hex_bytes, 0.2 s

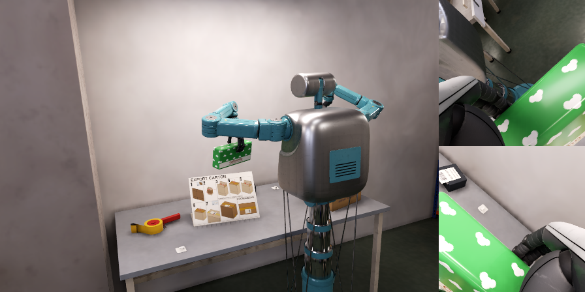R 677 275 1924, 10 94 -33, -28 34 90, 54, tips 14 12 124, 21 80 125, 3 81 125. L 63 356 1620, -24 94 25, -64 -34 69, 54, tips 15 -13 124, 21 -82 125, 4 -82 125. Base. Camera 1607, -1 21 98, 100 5 0

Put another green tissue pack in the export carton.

8008008008008008009898008008008008008008008008005FF8A275E811837797984800800800800800800800800800800800800
